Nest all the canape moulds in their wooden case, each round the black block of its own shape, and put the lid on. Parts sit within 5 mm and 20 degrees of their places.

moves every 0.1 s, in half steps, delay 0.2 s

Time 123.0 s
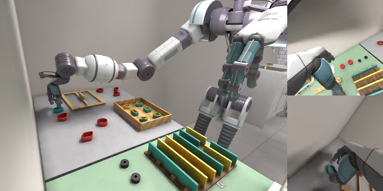C520 R389588448499600500428500570047t522524653i534592655m509592654e503543497 L558519338501600500577499563119t522514652i530370654m506370654e684506332

R498530498m500492500
R500520500t500505500i500494500m500494500
R500512502t500504500i500495500m500494500
R500504500t500504500m500496500
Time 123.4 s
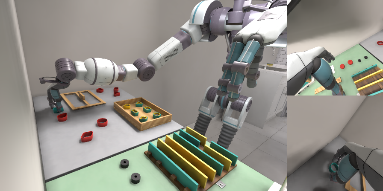C520 R389595448501600500428500569039t522528653i534587655m509588655e503543496 L558519338501600500577499563119t522514652i530370654m506370654e684506332

Rt499500500m500499500
Rt500504499i499497499m500499499
Rt500508498i499496499m500497498
Rt501509498i499496499m500496498
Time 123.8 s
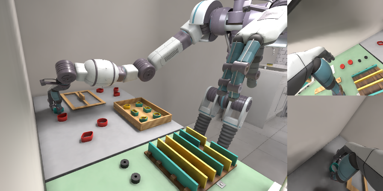C520 R389596448500600500428500569032t521530654i534583655m509584655e504544496 L558519338501600500577499563119t522514652i530370654m506370654e684506332

Rt501507498m500497499
R500496500t501506499
R500476500500498500500
R500456500500496500500e492494515
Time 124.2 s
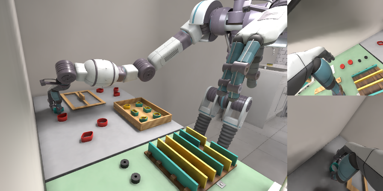C520 R389596448500600500428500569030t521532653i534582655m509583654e504544496 L558519338501600500577499563119t522514652i530370654m506370654e684506332

R504448501500484500500
R510456502502470500500
R519466507500462500500t501507499i500496499m500497499
R525468506500462498500t501508498i499495499m500496499
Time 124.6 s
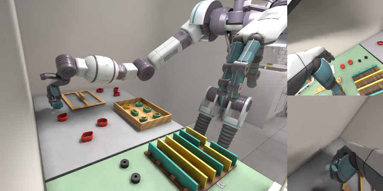C520 R390587448500600500422500563030t521532653i534582655m509583654e503545502 L558519338501600500577499563119t522514652i530370654m506370654e684506332

R532474509500462498500t501509498
R538480508498462498500i499495499
R540490510498462498500
R540492508500462500500
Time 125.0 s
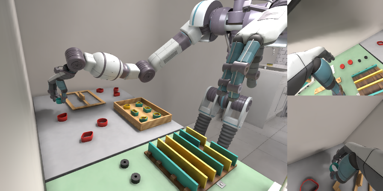C520 R396581449500600501408500538030t522532653i534582655m509583654e507551516 L558519338500600500577499563119t522514652i530370654m506370654e684506332

R542496510500462500500
R542500510500462498500
R542500510500462498500
R542500510498462498500e514504567
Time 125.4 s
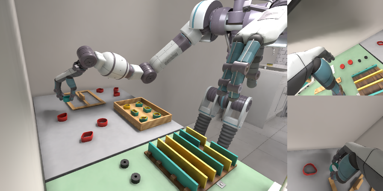C520 R405580451499600501401499511030t522532653i534582655m509583654e511555529 L558519338500600500577499563119t522514652i530370654m506370654e684506332

R542502510498462498500
R540502512500462498500
R542502512499462496500
R542500510497462496500
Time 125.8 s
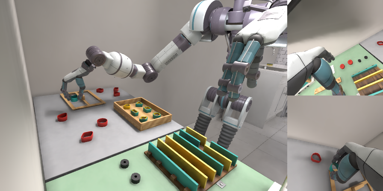C520 R412579453499600501401499486030t522532653i534582655m509583654e513556540 L558519338500600500577499563119t522514652i530370654m506370654e684505332

R540500510498462498500
R540502510498462498500
R542502510500462498500
R542502512500462498500
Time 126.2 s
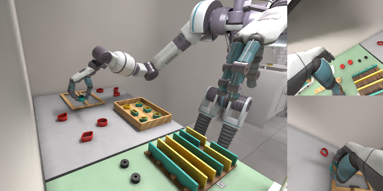C520 R422579455499600501409500459030t522532653i534582655m509583654e516555552 L558519338500600500577499563119t522514652i530370654m506370654e684505332

R540500510500462498500
R540502510498462498500
R540502510497462496500
R542502510499462496500
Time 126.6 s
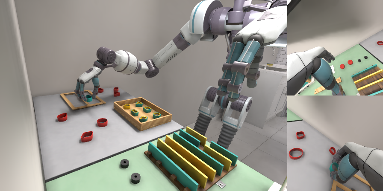C520 R431579457499600501424500435030t522532653i534582655m509583654e517552563 L558519338501600500577499563119t522514652i530370654m506370654e684505332

R540498510500462498500
R542502512500462498500
R542502510500462498500
R540500510500462498500
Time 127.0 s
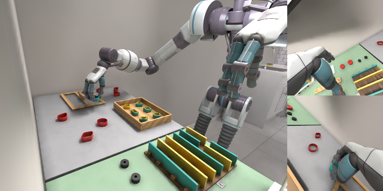C520 R441579460499600501449500414030t522532653i534582655m509583654e517547574 L558519338501600500577499563119t522514652i530370654m506370654e684505332

R540502510499462496500
R540502510499462496500
R540502510500462498500
R540500510500462498500
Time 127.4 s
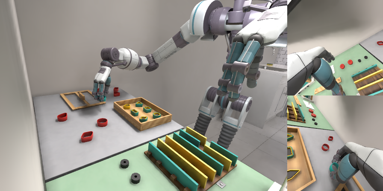C520 R450580462499600500475500403030t522532653i534582655m509583654e517543580 L558519338501600500577499563119t522514652i530370654m506370654e684505332

R540500510500462498500
R540500510500462498500
R540502510499462496500
R540502510499462496500
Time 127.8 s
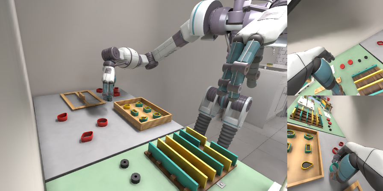C520 R458579464499600500500500400030t522532653i534582655m509583654e516540582 L558519338501600500577499563119t522514652i530370654m506370654e684505332

R540502510500462498500
R540500510500462498500
R542500510502462498500
R542502510502462498500
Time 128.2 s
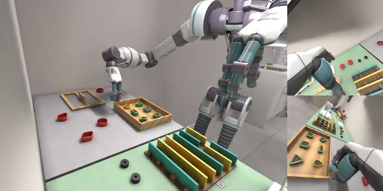C520 R468580466499600499531499405030t522532653i534582655m509583654e515537584 L558519338501600500577499563119t522514652i530370654m506370654e684505332

R540504510502462498500
R538506510500462498500e497504490
R534512509500464498500
R529516506502468498500
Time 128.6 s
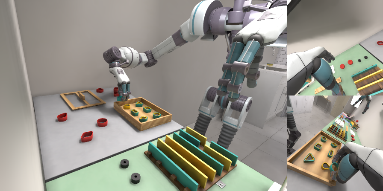C520 R477580468500600500557500418030t522532653i534582655m509583654e514537583 L558519338501600500577499563119t522514652i530370654m506370654e684505332

R517514504502480500500
R506510501
hold
R500502500
